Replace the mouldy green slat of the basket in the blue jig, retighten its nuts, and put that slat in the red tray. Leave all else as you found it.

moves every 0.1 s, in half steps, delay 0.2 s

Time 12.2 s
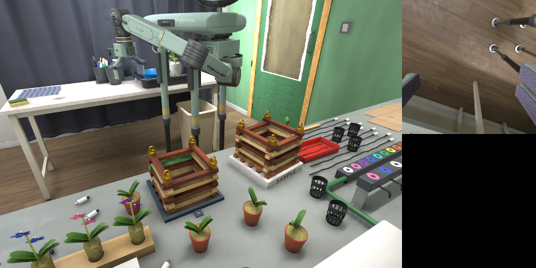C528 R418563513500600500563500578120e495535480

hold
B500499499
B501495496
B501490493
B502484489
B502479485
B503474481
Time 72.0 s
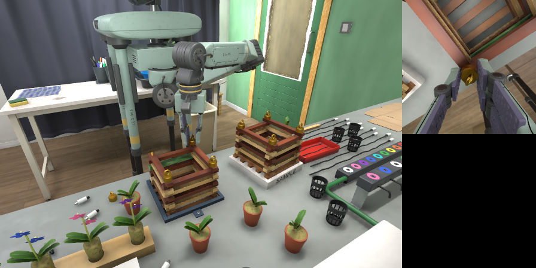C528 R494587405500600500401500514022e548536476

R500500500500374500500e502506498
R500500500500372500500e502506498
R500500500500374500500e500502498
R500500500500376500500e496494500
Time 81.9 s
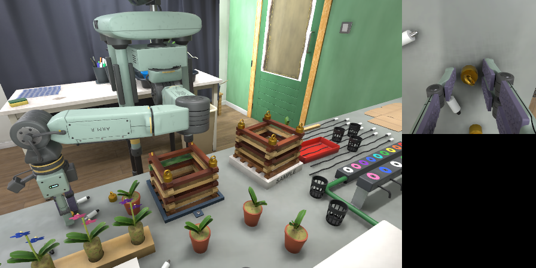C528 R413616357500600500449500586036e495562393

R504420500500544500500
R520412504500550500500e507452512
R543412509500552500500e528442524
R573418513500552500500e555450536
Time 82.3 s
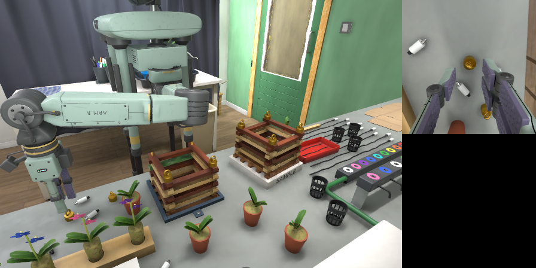C528 R413603357500600500473500596036e494557394

R598430519500550500500e574466545
R612444522502550500500e587464558
R618452523502550500500e587472564
R620458523502550500500e583486564
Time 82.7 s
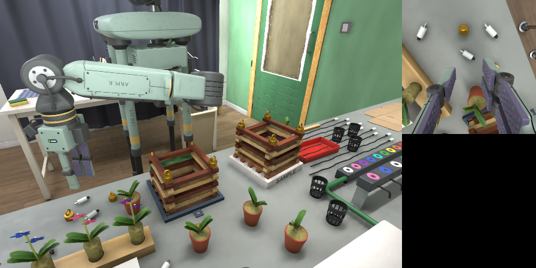C528 R429587360500600499509501600036e505547400

R622466523500550500500e580486572
R626470523500552498500e578488576
R624472525500550498500e568486579
R622474525502550498500e562490580
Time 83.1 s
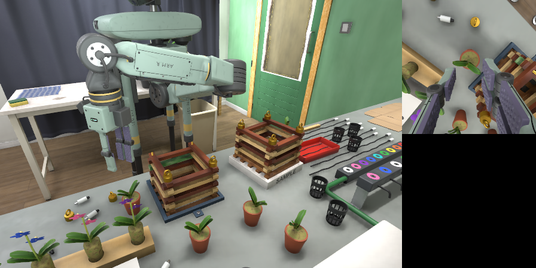C528 R454578365499600499544501590036e522543414

R626478525502550500500e557486586
R624480525502550500500e551492584
R626486525500550498500e545492587
R622494523500552498500e538500579
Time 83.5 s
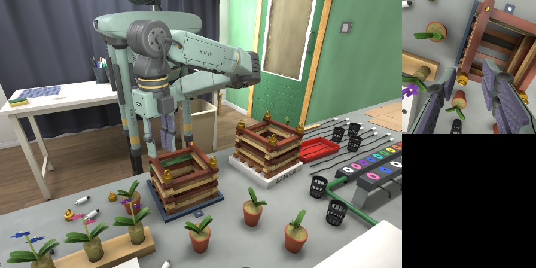C528 R479573370499600500572501569036e536541431

R614504521500550498500e532502574
R592522517502552500500e525506560
R559540512502550500500e519516539
R529556506500540498500e512510525
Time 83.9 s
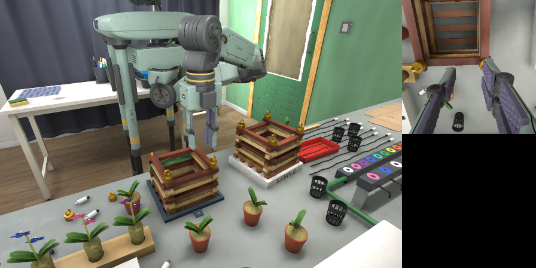C528 R503573375500600500592500539036e544541448

R508562501500528498500e509510517
R500554500500516498500e507510510
R500538500500506500500
R500520500
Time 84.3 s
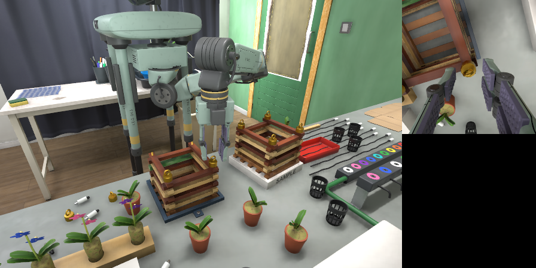C528 R509584376500600500599500514036e547543455

hold
hold
R500500500500500500477
R500500500
hold
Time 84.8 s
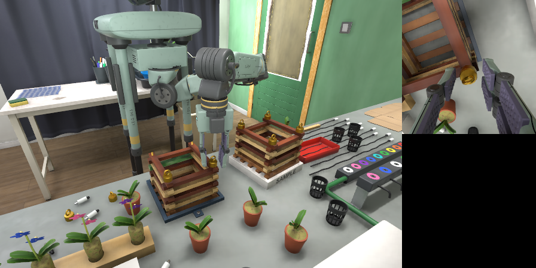C528 R509587376500600500599500513036e548545455

hold
hold
hold
hold
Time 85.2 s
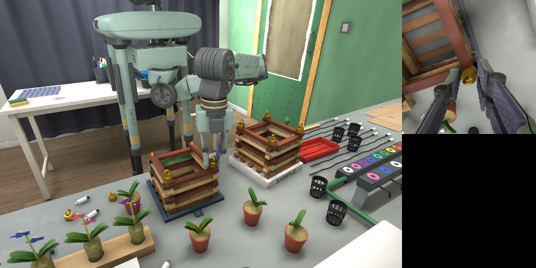C528 R509588376500600500599500513022e548545455

hold
R502500500500492500500
R500500500500456500500
R500500500500414500500
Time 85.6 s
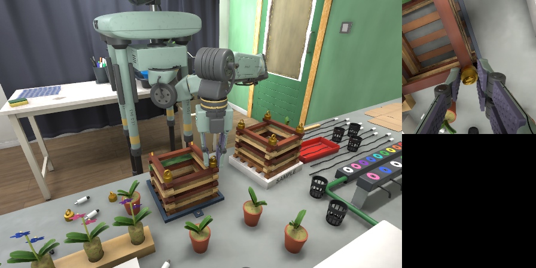C528 R509588376500600500599500513022e548545455

R500500500500388498500
R500500500500382498500
R500500500500384500500e492480505
R500500500502384500500
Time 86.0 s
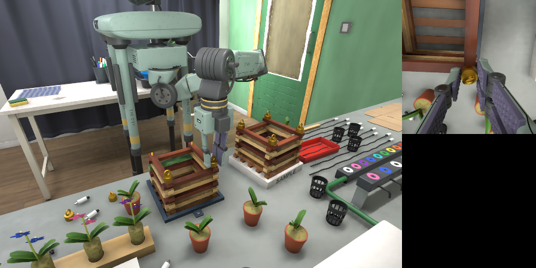C528 R509588376500600500581500559021e547540457

R500500500502382500500e500500498
R500500500500382500500e498496500
R500500500500386500500e502508496
R500500500500384500500e498496500
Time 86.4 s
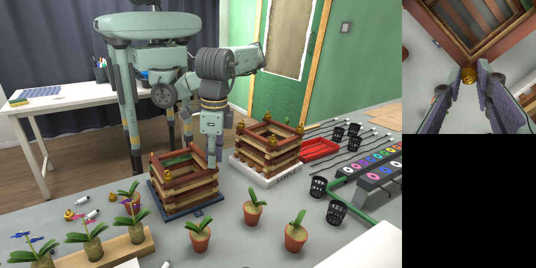C528 R509587376500600500511500599021e546537458

R500500500500384500500e502506498
R500500500500384500500e498496500
R500500500500382500500e502506498
R500500500500384500500e498496500
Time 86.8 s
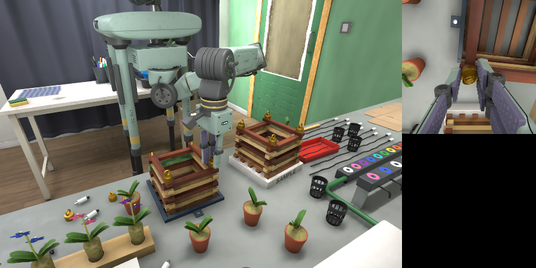C528 R509587376500600500436500577021e546537458

R500500500500382500500e502506498
R500500500500382500500e498496500
R500500500500384500500e502504498
R500500500500384500500e498496500
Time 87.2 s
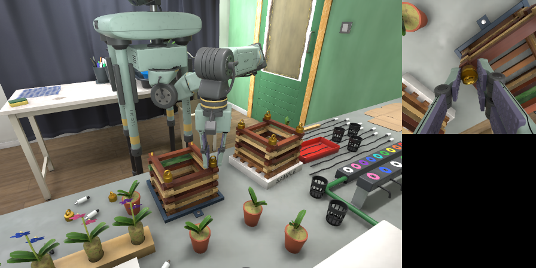C528 R509587376500600500401500515021e546537458

R500500500500384500500e502506498
R500500500500382500500e498494502
R500500500500384500500e502504498
R500500500500386500500e500498502
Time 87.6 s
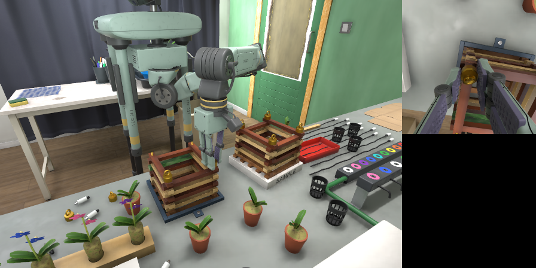C528 R509587376500600500428500431021e546537457

R500500500500384500500e502506498
R500500500500380500500e498494502
R500500500500382500500
R500500500500390500510e491474509
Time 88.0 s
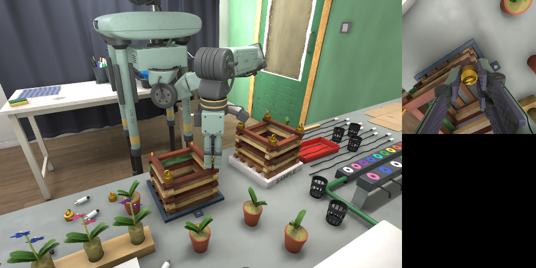C528 R509587376500600500501500400021e546537457

R500500500500428500500
R500500500500470500500
hold
hold
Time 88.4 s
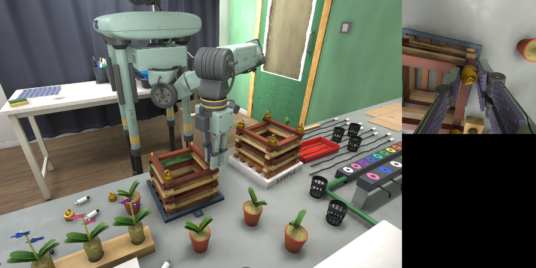C528 R509587376500600500566500425021e544534458

hold
hold
hold
hold
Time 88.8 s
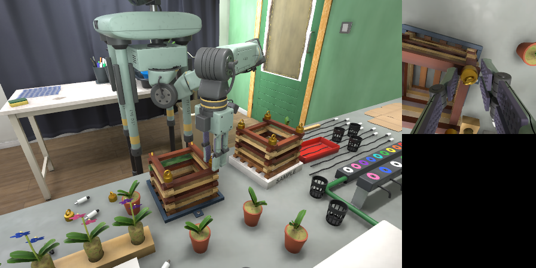C528 R509587376500600500568500427032e544533458

hold
R500500500500548500500e512528493
R500500500500598500500
R500500500500622502500
R500500500500624500500
R500500500500624500500
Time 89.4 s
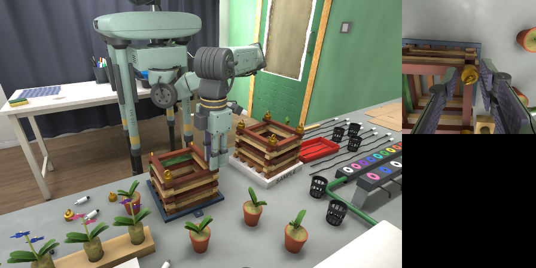C528 R509587376500600500551500414032e546538457

R500500500500626500500e505524492
R500500500500624500500e502510496
R500500500500626500500e502508498
R500500500500622500500e500500500
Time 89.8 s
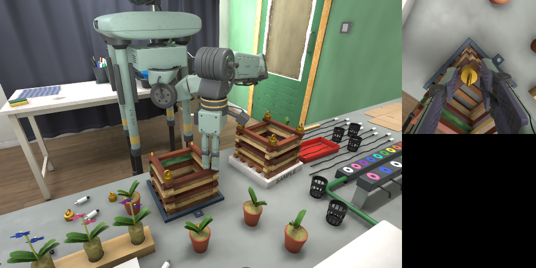C528 R509587376500600500468500405032e548545455

R502502500500624500500e500500500
R500500500500624500500e498492502
R500500500500624500500
R500500500500622500500e500496502
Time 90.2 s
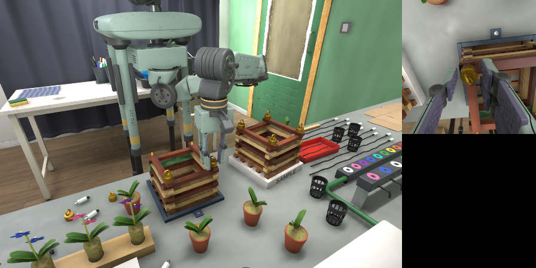C528 R509587376500600500403500475032e548546455

R500500498500624500500
R500500500500626500500e498492502
R500500500500624502500e500502502
R500500500500624500500e498490506
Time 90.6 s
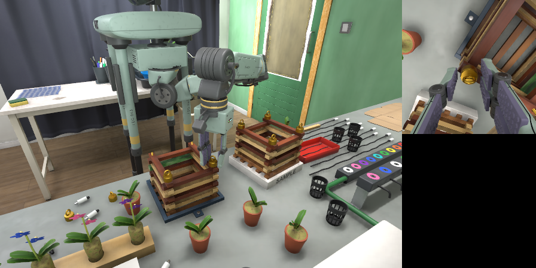C528 R509587376500600500419500559032e548546454

R500500500500624500500e500500500
R500500500500624500500e500500500
R500500500500624502500e502506500
R500500500500624500500e502508498
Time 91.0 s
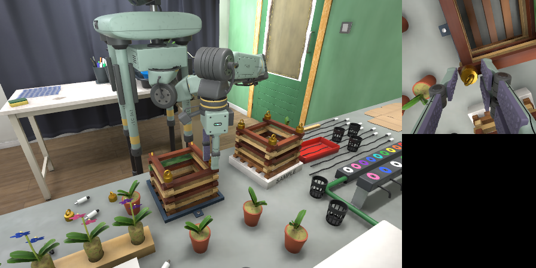C528 R509587376500600500493500600032e548545455

R500500500500626500500e500498500
R498500500500626500500e500500500
R500500500500624500500e498490504
R500500500500624500500
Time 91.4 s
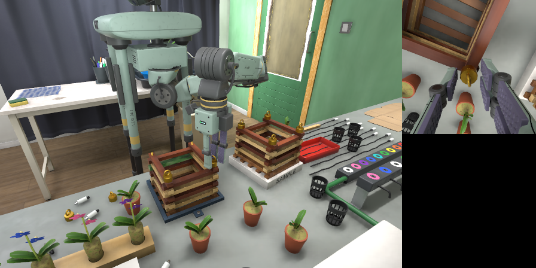C528 R509587376500600500572500570032e548546454

R500500500500616500486e504518494
R500500500500576500500
R500500500500520500500
R498500500500456500500
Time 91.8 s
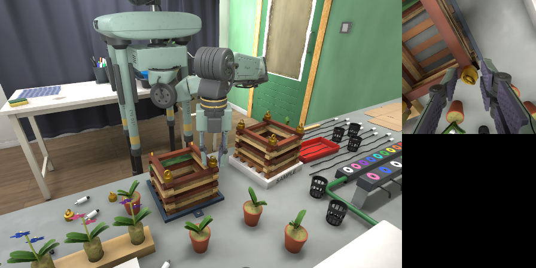C528 R509587376500600500600500491031e549548454

R500500500500406500500
R500500500500380500500
R500500500500376500500
R500500500500376500500
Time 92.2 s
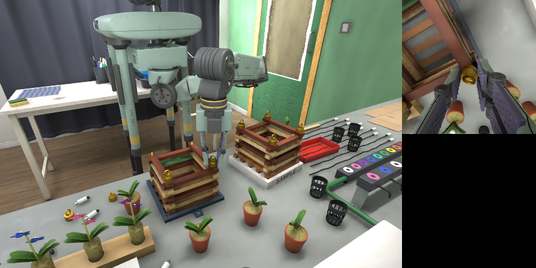C528 R509587376500600500599500510022e548546455

R500500500500374500500e491470509
R500500500500376500500e494482504
R500500500500374500500e498494500
R500500500500376500500e498496500
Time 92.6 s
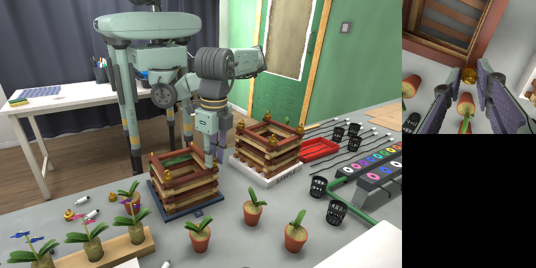C528 R509587376500600500556500583022e546538457

R500500500500374500500e500500500
R500500500500376500500e498496500
R500500500500376500500e502506498
R500500500500374500500e498496500
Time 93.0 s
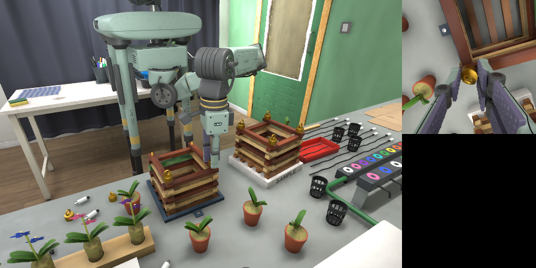C528 R509587376500600500471500596022e546537457

R500500500500374500500e502504500
R500500500500374500500e500498500
R500500500500374500500e502506498
R500500500500372500500e498494502
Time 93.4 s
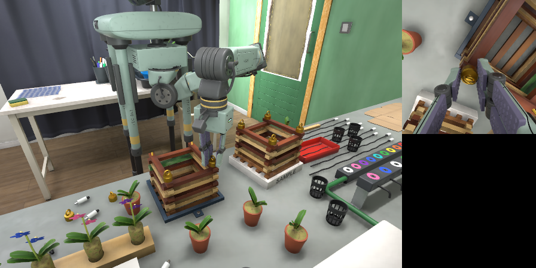C528 R509587376500600500408500539022e546537457

R500500500500374500500e500502500
R500500500500374500500e498494502
R500500500500374500500e500502500
R500500500500374500500e502502500
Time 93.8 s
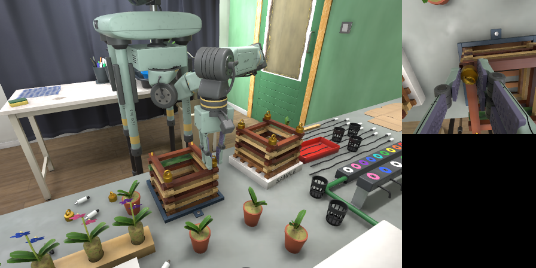C528 R509587376500600500411500454022e546537457

R500500500500374500500e502504500
R500500500500372500500e500498500
R500500500500374500500e498496502
R500500500500374500500
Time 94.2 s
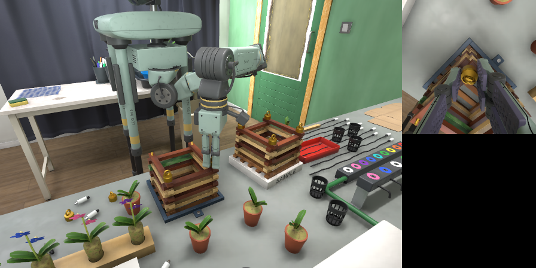C528 R509587376500600500480500402022e546537457

R500500500500382500510e487466509
R500500500500424500500
hold
hold
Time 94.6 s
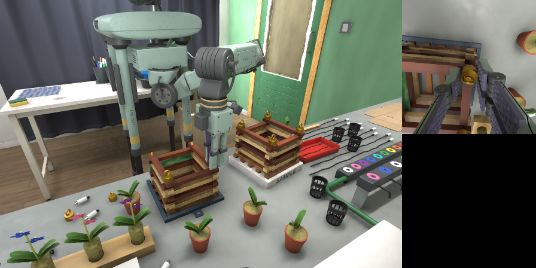C528 R509587376500600500562500422023e544533459

hold
hold
R500500500500548500500
R500500500500598500500
R500500500500626500500
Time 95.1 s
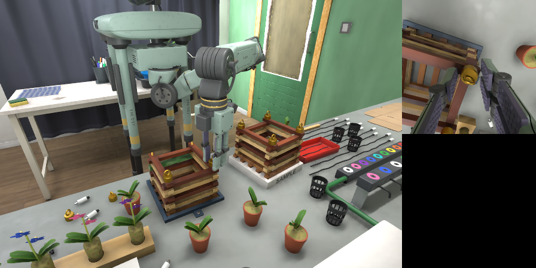C528 R509587376500600500572500430032e544532459

R500500500500626500500e515548483
R500500500500626500500
R500500500500626500500
R500500500500626500500e505522492
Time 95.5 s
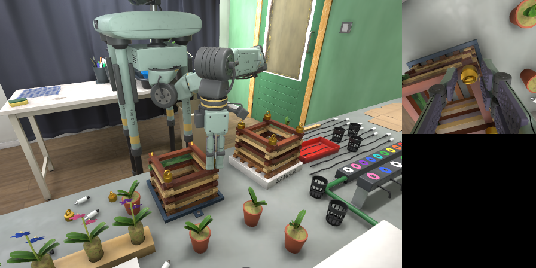C528 R509587376500600500504500400032e547540457

R500500500500626500500e502510494
R502500500500624500500e498494502
R500500500498624500500e500500500
R500500500498624500500e500502500
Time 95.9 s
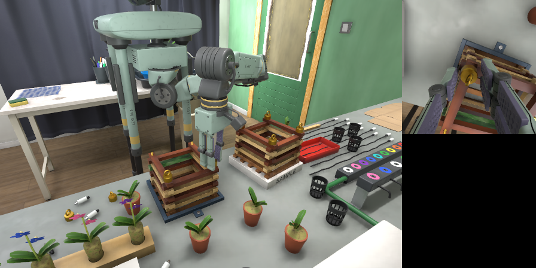C528 R509587376500600500425500434032e548546455

R500500500500624500500e500500500
R500500500500626500500e498496500
R500500500500626500500e500498500
R500500500500626500500e502508498
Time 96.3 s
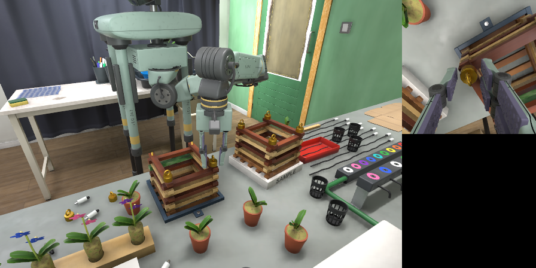C528 R509587376500600500401500515032e548546455

R500500498500624500500e500498500
R500500498500624500500e500500500
R500500500500626500500e498490504
R500500500500626500500
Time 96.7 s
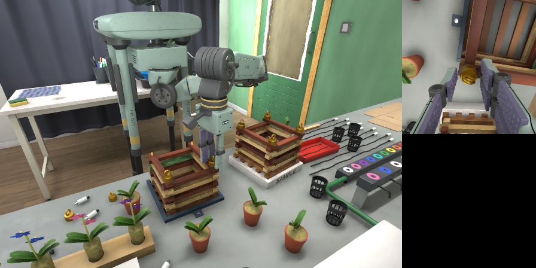C528 R509587376500600500449500586032e548546454

R500500500500624500500e500498502
R498500500500624500500e502504500
R500500500500624500500e500496502
R500500500500626500500e502506500
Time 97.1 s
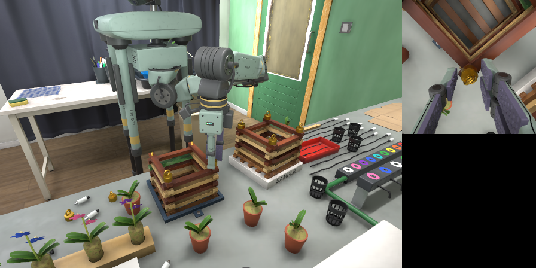C528 R509587376500600500534500594032e548546454

R500500500500626500500e498494502
R500500502500628500500e500500502
R500500502500620500486
R500500500500578500500
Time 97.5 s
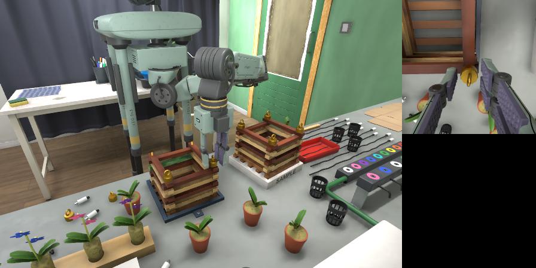C528 R509587376500600500594500535032e548546454

R500500498500522500500
R500500500500456500500
R500500500500406500500e493466513
R500500500500380500500
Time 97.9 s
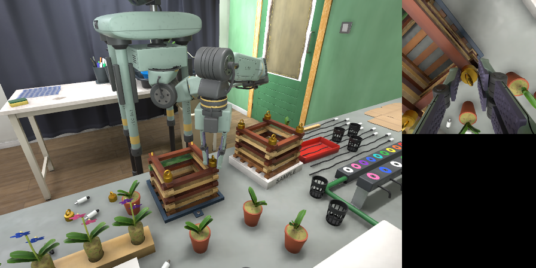C528 R509587376500600500598500481023e549548454

R500500500500376500500
R500500500500374500500
R500500500502374500500e490474507
R500500500502374500500e494486502
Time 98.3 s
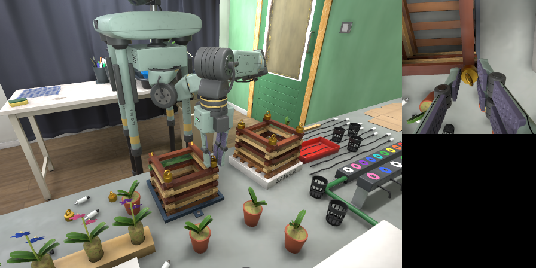C528 R509587376500600500585500552022e547541456

R500500500500376500500e502504500
R500500500500374500500e500496502
R500500500500374500500e500500498
R500500500500374500500e500502500
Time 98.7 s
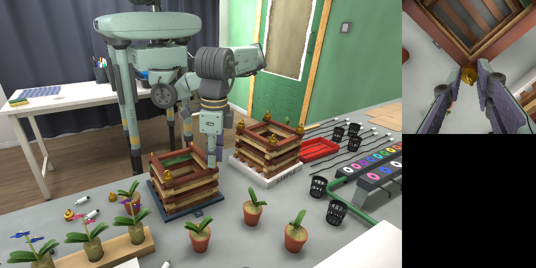C528 R509587376500600500525500597022e546537457

R500500500500374500500e502504500
R500500500500376500500e500500500
R500500500500374500500e500498502
R500500500500376500500e502506500
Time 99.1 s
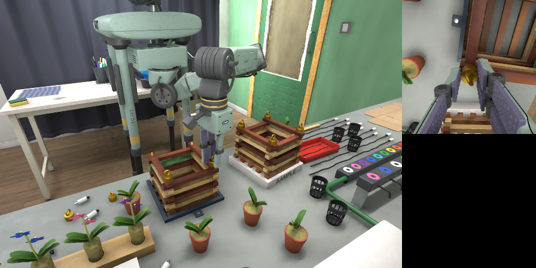C528 R509587376500600500433500574022e546537457

R500500500500376500500e500498502
R500500500500372500500e502504500
R500500500500372500500e498494502
R500500500500374500500e500502500
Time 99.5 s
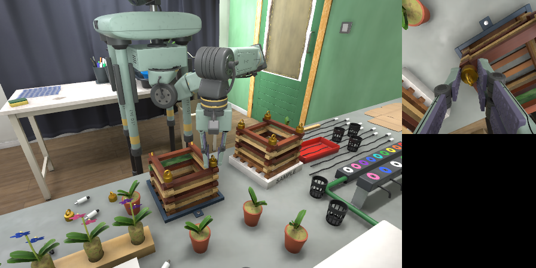C528 R509587376500600500400500507022e546537457

R500500500500376500500e498496502
R500500500500374500500e502506498
R500500500500374500500e498494502
R500500500500372500500e502502500
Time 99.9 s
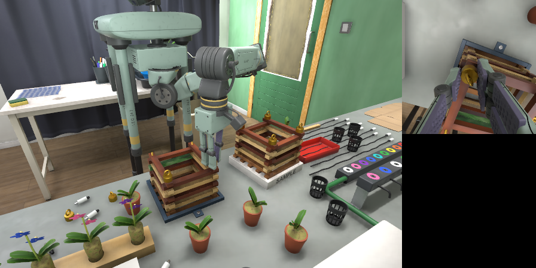C528 R509587376500600500441500419022e546537458

R500500500500374500500e496488502
R500500500500376500500e494488502
R500500500500384500510e496492502
R500500500500422500500
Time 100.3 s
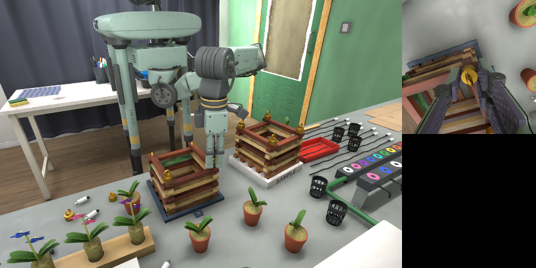C528 R509587376500600500525500403022e546536458

R500500500500466500500
hold
hold
hold
